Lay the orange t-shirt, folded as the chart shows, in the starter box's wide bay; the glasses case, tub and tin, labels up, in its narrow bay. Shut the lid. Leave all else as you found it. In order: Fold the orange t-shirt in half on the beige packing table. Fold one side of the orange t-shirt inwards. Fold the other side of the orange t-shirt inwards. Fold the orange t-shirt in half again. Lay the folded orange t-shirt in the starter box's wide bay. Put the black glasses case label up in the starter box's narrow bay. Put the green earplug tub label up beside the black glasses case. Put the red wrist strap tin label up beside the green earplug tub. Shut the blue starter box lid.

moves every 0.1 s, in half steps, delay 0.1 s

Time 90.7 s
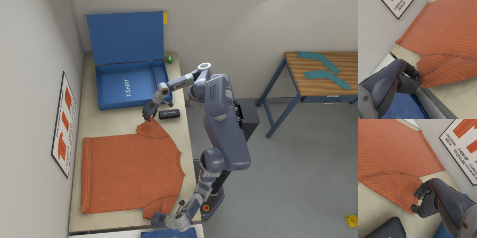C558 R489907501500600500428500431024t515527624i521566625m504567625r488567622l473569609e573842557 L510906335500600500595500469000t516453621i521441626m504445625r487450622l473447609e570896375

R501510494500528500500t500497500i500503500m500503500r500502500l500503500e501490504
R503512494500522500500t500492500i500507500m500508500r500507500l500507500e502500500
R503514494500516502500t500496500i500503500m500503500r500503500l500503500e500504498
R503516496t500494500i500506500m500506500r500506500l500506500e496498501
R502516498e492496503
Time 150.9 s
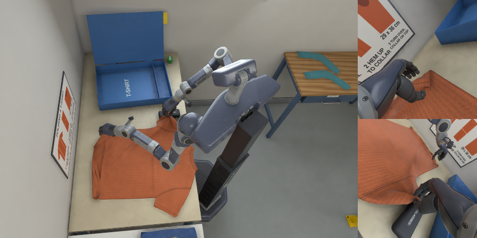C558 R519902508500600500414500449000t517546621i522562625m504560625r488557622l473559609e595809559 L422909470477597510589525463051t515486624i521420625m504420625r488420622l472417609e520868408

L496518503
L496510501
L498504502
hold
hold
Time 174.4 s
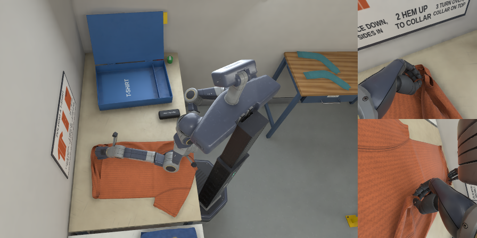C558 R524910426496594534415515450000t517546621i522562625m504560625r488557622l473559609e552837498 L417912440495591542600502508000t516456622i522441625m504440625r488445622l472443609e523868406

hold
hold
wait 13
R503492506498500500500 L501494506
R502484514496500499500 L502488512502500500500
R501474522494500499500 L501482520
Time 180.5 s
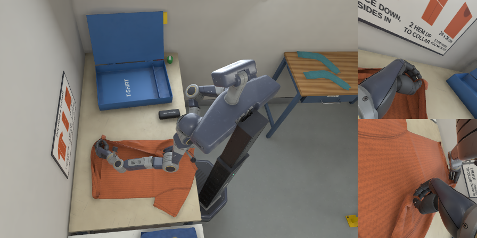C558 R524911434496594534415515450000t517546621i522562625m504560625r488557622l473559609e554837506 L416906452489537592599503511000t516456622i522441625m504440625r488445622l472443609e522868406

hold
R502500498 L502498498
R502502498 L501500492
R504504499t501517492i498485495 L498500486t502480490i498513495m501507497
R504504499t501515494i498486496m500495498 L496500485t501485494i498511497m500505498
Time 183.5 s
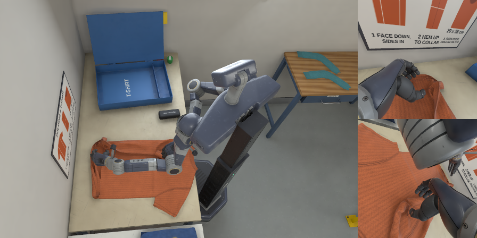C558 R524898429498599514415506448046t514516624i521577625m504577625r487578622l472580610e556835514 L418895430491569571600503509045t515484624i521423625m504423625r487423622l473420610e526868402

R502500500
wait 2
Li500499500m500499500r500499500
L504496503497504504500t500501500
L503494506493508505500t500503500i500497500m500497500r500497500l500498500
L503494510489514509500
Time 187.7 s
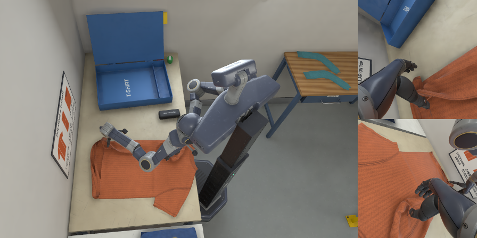C558 R524898429498599514415506448046t514516624i521577625m504577625r487578622l472580610e556835514 L423908458486596477515480403096t515512623i521394624m504394625r487393622l472395602e493853399

L503512496
hold
L502498500
hold
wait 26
L501498494
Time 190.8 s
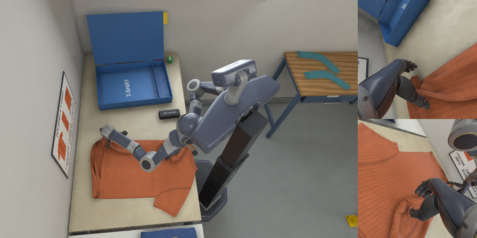C558 R524898429498599514415506448046t514516624i521577625m504577625r487578622l472580610e556835514 L423910458486596477515480403096t515512623i521394624m504394625r487393622l472395602e494854399

L495498489e493492493
L490496483
L487494478
L487492476
L485490476
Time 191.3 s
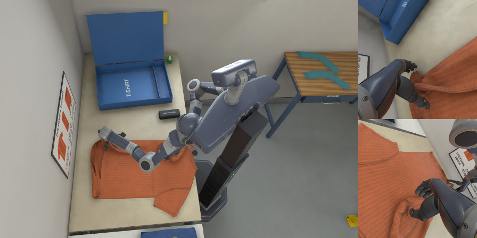C558 R524898429498599514415506448046t514516624i521577625m504577625r487578622l472580610e556835514 L420910454486596478515480403096t515512623i521394624m504394625r487393622l472395602e493853398

L483490474
L483490474
L484490472
L484492472
L483494474
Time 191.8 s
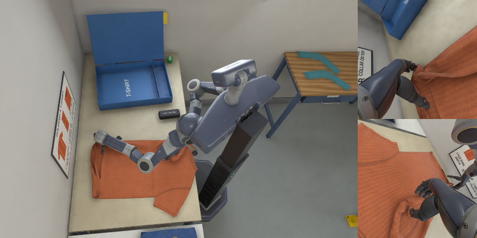C558 R524898429498599514415506448046t514516624i521577625m504577625r487578622l472580610e556835514 L415908446486596478515480403096t515512623i521394624m504394625r487393622l472395602e491851396

L483498474
L482500471
L484500472
L492500483
hold
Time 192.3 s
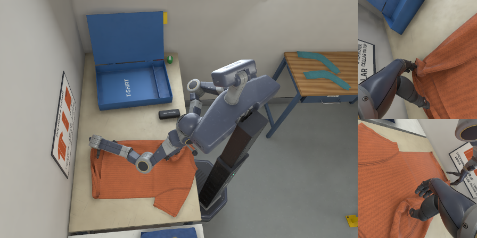C558 R524898429498599514415506448046t514516624i521577625m504577625r487578622l472580610e556835514 L410908439486596478515480403096t515512623i521394624m504394625r487393622l472395602e488848395

hold
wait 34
L499498492
L496498483
L493498477
L493500473
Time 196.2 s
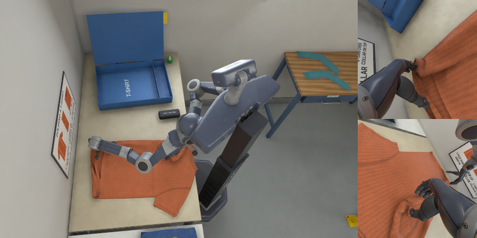C558 R524898429498599514415506448046t514516624i521577625m504577625r487578622l472580610e556835514 L409908437485596477515480403096t515512623i521394624m504394625r487393622l472395602e488848395

L492500471
L492502471
L494502471
L493502473
L493500473
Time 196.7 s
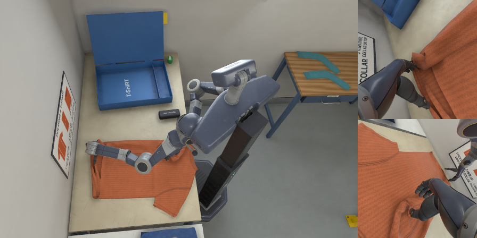C558 R524898429498599514415506448046t514516624i521577625m504577625r487578622l472580610e556835514 L406909430486596477515480403096t515512623i521394624m504394625r487393622l472395602e487846393

L493500473
L495500475
L497498479
L498498484
L498498488
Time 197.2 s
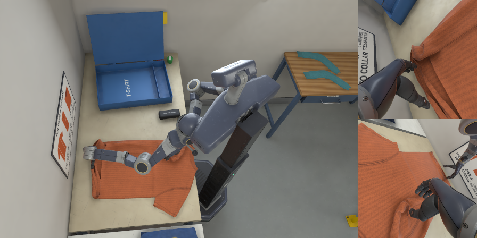C558 R524898429498599514415506448046t514516624i521577625m504577625r487578622l472580610e556835514 L404910423486596478515480403096t515512623i521394624m504394625r487393622l472395602e486845392

L501496492
L502496498
hold
hold
hold
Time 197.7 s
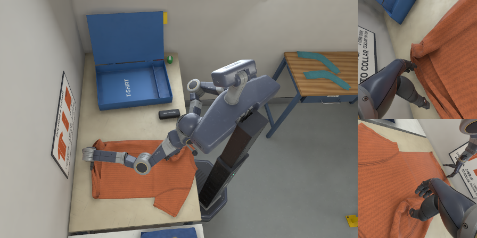C558 R524898429498599514415506448046t514516624i521577625m504577625r487578622l472580610e556835514 L403910421486596477515480403096t515512623i521394624m504394625r487393622l472395602e486844392

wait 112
R499498508498500502500m500501500 L502494498504500497500r500501500l500501500
R496498516494500503500r500501500 L502488498509498495500t500498501i500502501m500502500r500502500l500502501
R491500525491500507500e518498535 L504482497513498492500
R488500533489500509500t501499500i500501500m500501500r500501500l500501500e525498544 L507480495518498488500t500497501i500503501m500503500r500503500l500503502
R483500534487500510500r500501500e534502549 L505478493520496484500l500502501
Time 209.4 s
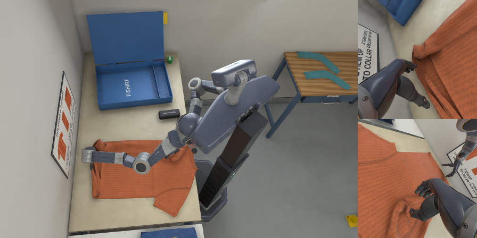C558 R522898432496599510415501448046t514516624i521577625m504578625r487578622l472580610e559835519 L404908421490598483515485402096t515511623i521395625m504395625r487395622l472397603e484843392

R483502534484498512500t500498500i500502500m500502500r500501500l500502500e540506548 L507476491520496484500t500497501i500503501m500503500r500503500l500501501
R486502530484498512500r500501500 L508476489522496485500t500495501m500501500l500501500
R490502527484500512500t500498500r500502500 L510478485522496483500t500497500i500504500m500503500r500503500l500499499
R493500521484500512500 L510480485522496483500t500496501i500502500m500501500l500502501
R496502516485498510500r500501500 L512482485522496487500t500488502i499506501m500504500r500504500l500503502
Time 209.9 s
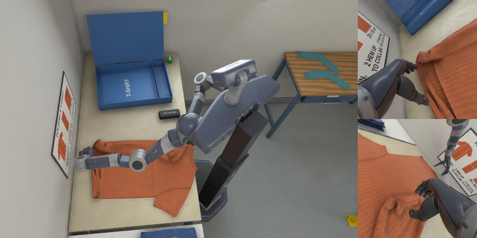C558 R517899440485599496416485448050t515514624i521579625m504580625r487580622l472582610e570837531 L405902419505600503518502402091t515505625i521400626m504399625r487399622l472400604e478836393

R499504510489498507500 L514484484513492494500t500499500i500499500m500501500l500503502
R501508506496500503500 L519484480502488500500t500494500i500503500m500502500r500504500l500503502
R504512501498500502500 L524484473497484504500t500505498i500499499m500503500r500502500l500501500e561556447
R502518500 L524482469495482507500t500501499i500502499m500505500r500503500l500503501
R502524502 L527486465493482509500t500501499i500502499m500505500l500501501
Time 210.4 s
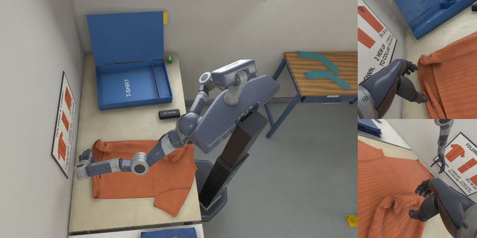C558 R516901442480597487418476449051t515514624i521579625m504580625r487581622l472582610e577841534 L409898414508599513527511404081t515499625i521404626m504402625r487404622l472403606e483839387

R502528502 L528488459493482509500t500496500i500502500m500501500r500503500l500503502
R502528500 L528488457495484507500t501485501i500507501m500504500
R502526500 L526488459495484505500t500498500i500502500m500501500r500502500
R502522500 L521492466495488505500t500495500i500505500m500503500
R502516500e501504494 L516496474497492504500t500505499i500500499r500501500
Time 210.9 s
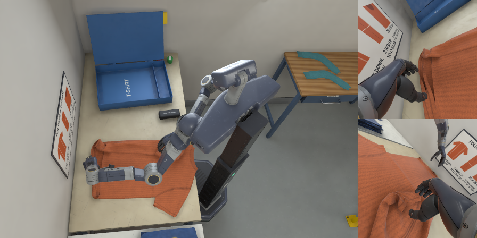C558 R516908443480597487418476449051t515514624i521579625m504580625r487581622l472582610e580845532 L415895403499600508542508409068t515492625i521410626m504408625r487408622l472408608e499849379

Re498500498 L510496487
L504498497
Lt500502500i500499500
hold
hold
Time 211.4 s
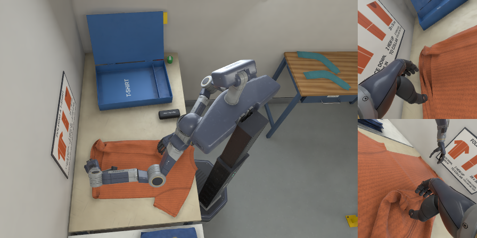C558 R516910443480597487418476449051t515514624i521579625m504580625r487581622l472582610e580846532 L417895400497600507545507411073t515497624i521409625m504409625r487408622l472408608e503851379

hold
L502498498
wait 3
R503500496 L505498495500498502500t500499500i500501500r500501500l500499500
R503500490 L507498491500496502500t500499500r500502500l500501500
R502500482 L512498487500494500500t500495500i500504500m500501500
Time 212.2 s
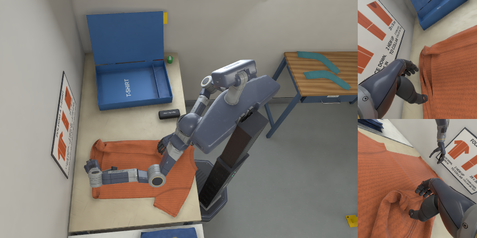C558 R516910442480597487418476449051t515514624i521579625m504580625r487581622l472582610e580846532 L417895399497600507545507411073t515497624i521409625m504409625r487409622l472408608e503851379

R503500478 L512498483502492500500t500497500i500503500m500503500r500503500l500502501
R501500476 L513498479502492502500t500495500i500504500m500502500r500502500
R501500474 L515498480502490502500t500499500i500502500m500503500r500503500l500502501
R502500472 L515498480502490500500t500497500i500503500m500501500
R504500472 L514498482502490500500t500493500i500505500m500502500r500502500l500502500
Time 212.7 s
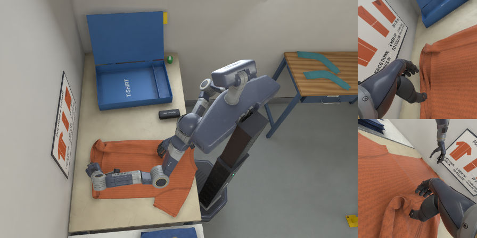C558 R516910437480597487418476449051t515514624i521579625m504580625r487581622l472582610e579848527 L419895394495600508552509415065t515492624i521414625m504412625r487412622l472410609e507854378

R504500472 L514498482502490502500t500499500i500501500m500501500
R504500472 L512498483502490502500t500495500i500503500m500503500r500502500l500502500
R502500472e487506478 L512500483502490500500t500502500i500499500m500503500
R502500472e487504478 L514500486502490500500t499500500i500500501m500503500r500503500l500502500e513512512
R501500474e489506476 L512500485502490502500t500501500r500502500e512514518
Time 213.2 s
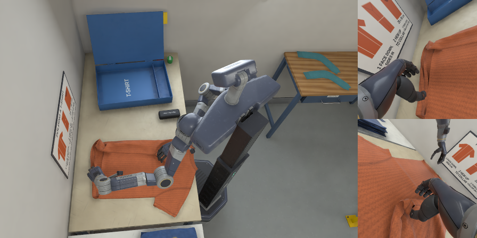C558 R516911429480597487418476449051t515514624i521579625m504580625r487581622l472582610e576851521 L422895390494599509559511420057t515488625i521418625m504415625r487415622l472413609e512856379

R504500472e491508477 L512500485502492502500m499500500r500502500l500502500e510512515
R504498472e491506477 L512500485502492502500t500496500i500503500m500501500e510510513
R504500472e491506477 L512502485502490500500t500498500i500501499m500503500r500502500l500502500e510510515
R502500472e491506475 L512502487500490500500t500496500m500502500e510510515
R504500472e491506475 L511502489500490502500t500489499i500504500m500504500e510510515
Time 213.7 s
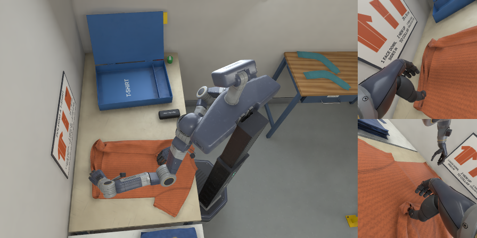C558 R516911421480597487418476449051t515514624i521579625m504580625r487581622l472582610e574852515 L425896386491599510566513426054t515487625i521419626m504417625r487418622l472416609e515860383

R503500474e491504477 L512500487502490502500t500501500i500501500m500501500e508510515
R503498474e491504477 L512500487502492502500e506508513
R504498472e491502475 L509502489502492502500e504506513
R504500472e489502474 L509502489502492500500e504506513
R504500472 L509500489502492500500e502506512
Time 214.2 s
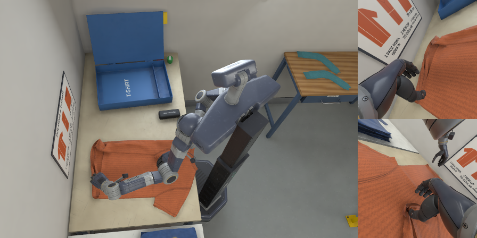C558 R516911414480597487417476449051t515513624i521579625m504580625r487581622l472582610e571853509 L427897383489599510572515433052t515486625i521420625m504420625r487419622l472417609e518862387

R504498472 L509500491500494502500e504506513
R503498474 L509500493500494502500e504506513
R503498478 L509500493502494502500e502506512
R502498482 L507500493502494502500e501504510
R502498486 L505500495e499502508
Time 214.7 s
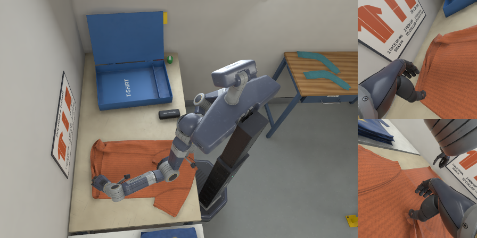C558 R517911407480597487418476449051t515514624i521579625m504580625r487581622l472582610e569854502 L429897380487599511576517438052t515487625i521419625m504420625r487419622l472417609e519864391

L504500499500498500500
hold
L502498500
hold
Lt500499500r500502500l500501500
L504498503500496500500t500495500i500503500m500502500
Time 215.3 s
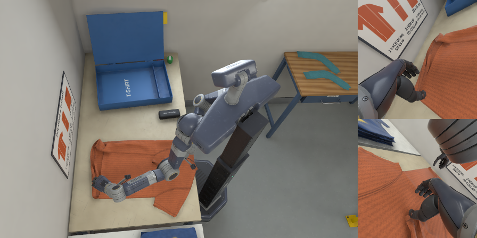C558 R517911405480597487418476449051t515514624i521579625m504580625r487581622l472582610e568853501 L429898379486598511577517439053t515487625i521419625m504420625r487419622l472417609e519865392

L505500505500490502500t500497500m500504500r500503500l500503500
L509504507502484502500t500495500i500503500m500502500r500503500l500503500
L509506507502480502500t501487498i500507499m500504499r500506500l500506500
L509510507501476504500t500496500i500505500m500504500
L507512507501476504500t500493499i500504500m500504500
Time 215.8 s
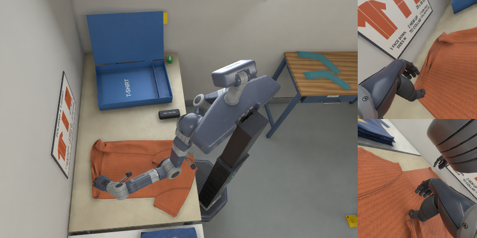C558 R517911405480597487418476449051t515514624i521579625m504580625r487581622l472582610e568854501 L430899381484598510583519448041t515480624i521424625m504423625r488423622l472422609e523867397

L505508505500484502500t499504501i500500501e508508533
Le490504529
L502500500500500500500e485500522
Le483498520
Le483498520
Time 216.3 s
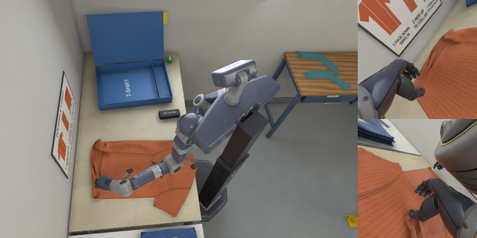C558 R517911405480597487418476449051t515514624i521579625m504580625r487581622l472582610e568853501 L431901382482598508589520458037t515479625i521427626m504427625r488426622l472424609e525869405

Le483500520
Le483498520
Le483498520
Le481496520
Le479496521
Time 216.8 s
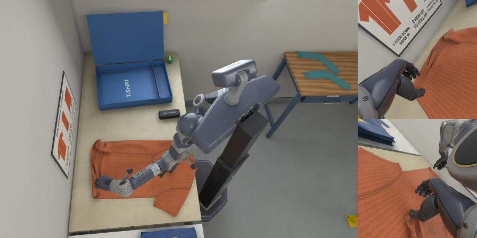C558 R517911405480597487418476449051t515514624i521579625m504580625r487581622l472582610e568853501 L431901382482598508589520458038t515479625i521427626m504427625r488426622l472424609e520868410

Le479494523
L504498501e477494523
Le475492523
Le473490525
Le470488526
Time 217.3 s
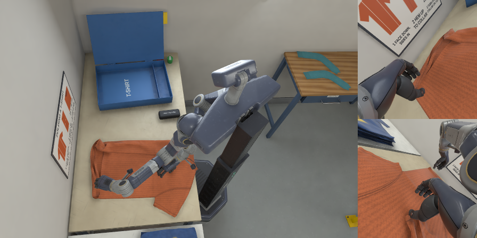C558 R517911405480597487418476449051t515514624i521579625m504580625r487581622l472582610e568854501 L431901382482598508589520458038t515479625i521427626m504427625r488426622l472424609e515867417

Lt500497500i500504500m500502500r500503500l500502500e470486526
L504504503500490500500t500496499i500503499m500501500l500503500
L505512505502480502500t500498500i500503500m500501500r500502500l500501500e524506519
L506510501502484502500t500496499i500503499m500501500r500501500l500502500e516504518
Lt500500501i500501500e494496515
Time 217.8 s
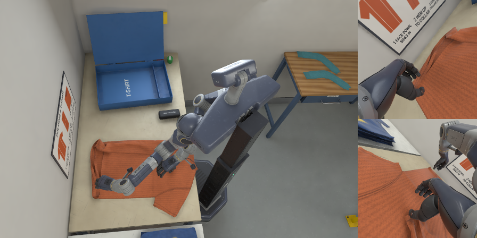C558 R517911405480597487418476449051t515514624i521579625m504580625r487581622l472582610e568853501 L431902382480598508591521465032t515476624i521430625m504428625r488429622l472427609e513866423

Lt500497500i500502500e484492516
L502502502500496502500t500499500i500500501m500501500r500502500l500502500e490494517
L502512502500486502500t500496499i500501500r500503500l500503500
R502500500 L504520503500478502500t501490498i500504499m500503500r500503500l500503500
R504502501 L504524501502476502500t500499500i500502500m500504500r500502500
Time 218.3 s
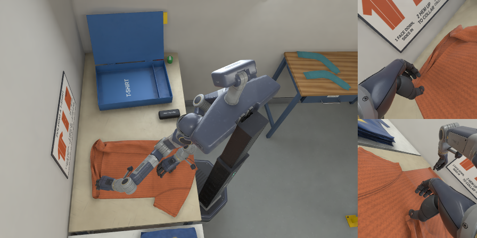C558 R517911405480597487418476449051t515514624i521579625m504580625r487581622l472582610e568853501 L431904382479597506593522472028t515473624i521432626m504430625r488431622l472429609e513865427

R504504501 L502526498502478502500t500497500i500503500m500501500r500502500l500502500
R502504500 L501528496500480502500t499503501i500500501m500501500e521504509
R502504498 L501526496500484502500t500499500i500501500m500501500e512500514
R502504498 L500520498500488502500t500495499i500503499m500503500r500501500e507500511
L500514498500492502500t500501500i500500499
